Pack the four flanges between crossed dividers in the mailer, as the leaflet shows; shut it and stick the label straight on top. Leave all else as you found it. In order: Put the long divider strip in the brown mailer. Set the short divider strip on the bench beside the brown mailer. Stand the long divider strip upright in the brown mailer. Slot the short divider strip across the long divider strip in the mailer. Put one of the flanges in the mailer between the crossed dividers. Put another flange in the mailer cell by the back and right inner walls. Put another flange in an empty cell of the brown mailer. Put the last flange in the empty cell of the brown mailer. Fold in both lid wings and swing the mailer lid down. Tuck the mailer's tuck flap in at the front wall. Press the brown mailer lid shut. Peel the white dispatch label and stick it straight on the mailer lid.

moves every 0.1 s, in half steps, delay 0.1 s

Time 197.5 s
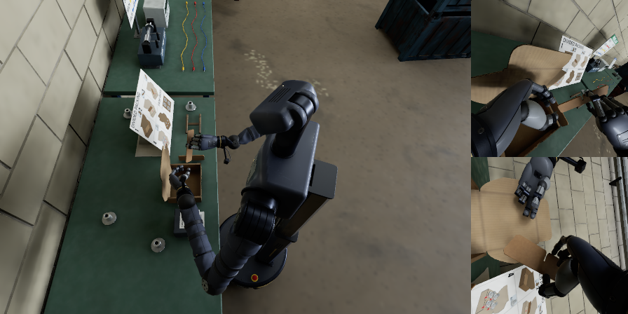C558 R464769434410527534457440433029t517517607i516578608m506545565r490542558l478541552e587746467 L461774401532541585594481473020t515471625i524436625m507436625r490460566l478461560e501759280

L495490552
L499494524
hold
L500500500
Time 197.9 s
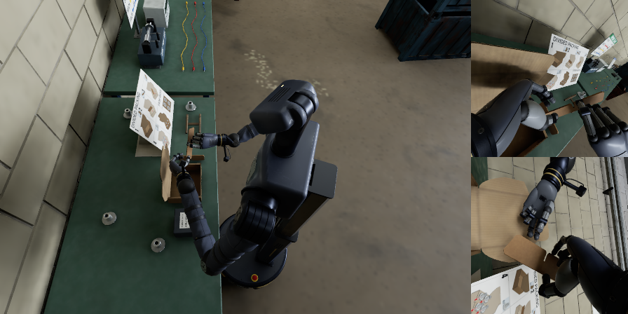C558 R464768435408522532461440430029t517517607i516578608m506545565r490542558l478541552e586744471 L460771414532541585594481473020t515471625i524436625m507436625r490460566l479461560e499763294

hold
Lt500496500i499503500m500502501
L500508510502504503500t500496499i499502500m499501500
L500518523507508505500t500497500
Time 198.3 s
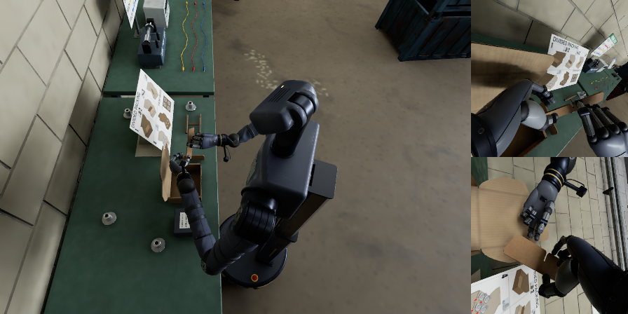C558 R464768435408522532461440430029t517517607i516578608m506545565r490542558l478541552e586744471 L460771414532541585595481474019t515470625i524437625m507436625r490460566l479461560e499763294

L503520530507508505500t500497499i500501499m500502499
L507518532505504503500t500500501i500501500m500501500e493500521
L509514528t500498499i500502500
L509510521t501494498i500503499m500502499r500500497l501500498
